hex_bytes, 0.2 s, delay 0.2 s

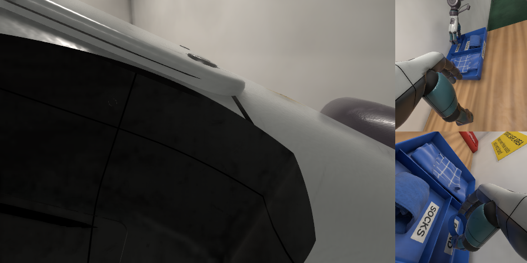R 286 392 570, 28 94 20, -50 -4 86, 54, tips 21 20 153, 30 95 155, 6 94 155. L -195 246 790, 0 100 0, -94 0 33, 86, tips 21 -4 153, 30 -111 155, 6 -111 155. Base. Camera 477, 0 36 93, 100 -1 0

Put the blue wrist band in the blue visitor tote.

7F4805878800800800AB380080080080080080080080080080080080080080080045A800800800800800800800800800800800800
